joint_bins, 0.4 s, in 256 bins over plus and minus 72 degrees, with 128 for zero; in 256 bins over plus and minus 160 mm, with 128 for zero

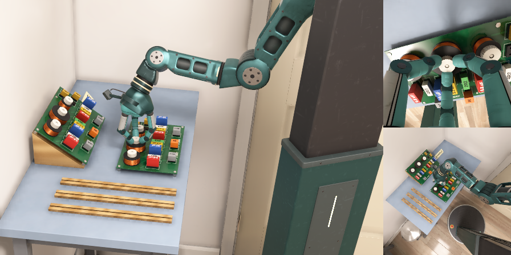R joints -58 15 80 32 -71 124, 257 393 50, 0 -1 -100, 34 -94 1, 18, tips 0 -18 152, 16 9 152, -14 8 151. Torso joints 830. Base. Camera -1089 795 949, 79 -33 -52, -35 -93 7

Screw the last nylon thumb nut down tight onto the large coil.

122 122 136 101 145 178 5 128 128 128 128 128 128 127 129 130 128 128 128 128
